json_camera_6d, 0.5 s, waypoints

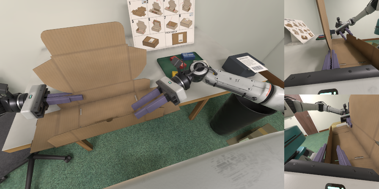R -19 57 433, -84 54 0, -27 -42 87, 44. L -253 7 485, 94 -11 31, 29 72 -63, 2. Base. Head -16 52. Camera 1238, 0 -62 -79
{"right": {"position": [-0.019, 0.057, 0.433], "rotation": [-0.470, -0.729, -0.497, -0.265, -0.421, 0.867], "gripper": 0.044}, "left": {"position": [-0.253, 0.007, 0.485], "rotation": [0.153, -0.685, -0.713, 0.294, 0.720, -0.629], "gripper": 0.002}, "base": [0.000, 0.000, 0.000], "head": [-0.278, 0.906]}

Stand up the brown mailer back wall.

{"right": {"position": [0.002, 0.039, 0.402], "rotation": [-0.372, -0.519, -0.769, -0.291, -0.722, 0.628], "gripper": 0.044}, "left": {"position": [-0.253, 0.009, 0.485], "rotation": [0.152, -0.683, -0.715, 0.284, 0.722, -0.630], "gripper": 0.000}, "base": [0.000, 0.000, 0.000], "head": [-0.279, 0.906]}
